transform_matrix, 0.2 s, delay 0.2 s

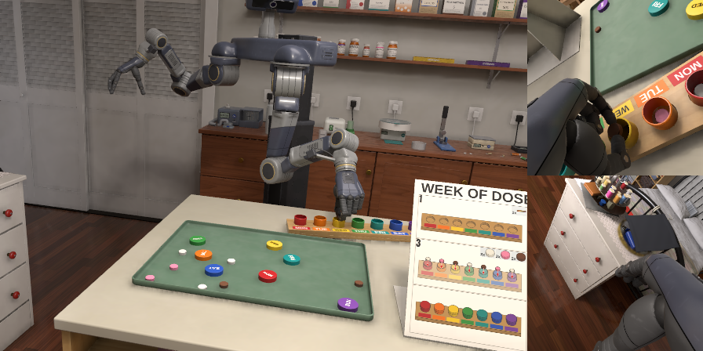R 420 -370 1101, 0 0 -100, 97 -26 0, 96, tips 15 -12 123, 21 106 124, 4 106 125, -13 107 122, -28 104 102. L 118 545 841, 0 0 -100, -52 -85 0, 7, tips 18 -31 106, 18 -61 107, 7 -44 68, -10 -42 60, -21 -40 54. Base. Camera 1013 1368 1290, -57 -77 -27, -81 58 7
right matrix: 0.259 0.966 0.001 0.420 0.966 -0.259 0.001 -0.370 0.001 0.001 -1.000 1.101; gripper: 0.096; thumb: 0.015 -0.012 0.123; index: 0.021 0.106 0.124; middle: 0.004 0.106 0.125; ring: -0.013 0.107 0.122; little: -0.028 0.104 0.102
left matrix: 0.854 -0.520 0.003 0.118 -0.520 -0.854 0.004 0.545 0.001 -0.005 -1.000 0.841; gripper: 0.007; thumb: 0.018 -0.031 0.106; index: 0.018 -0.061 0.107; middle: 0.007 -0.044 0.068; ring: -0.010 -0.042 0.060; little: -0.021 -0.040 0.054
base: 0.000 0.000 0.000

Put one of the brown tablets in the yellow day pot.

right matrix: 0.259 0.966 0.001 0.420 0.966 -0.259 0.000 -0.370 0.000 0.001 -1.000 1.101
left matrix: 0.855 -0.518 0.000 0.116 -0.518 -0.855 0.003 0.545 -0.002 -0.003 -1.000 0.840; gripper: 0.005; thumb: 0.018 -0.032 0.105; index: 0.018 -0.060 0.107; little: -0.021 -0.041 0.055
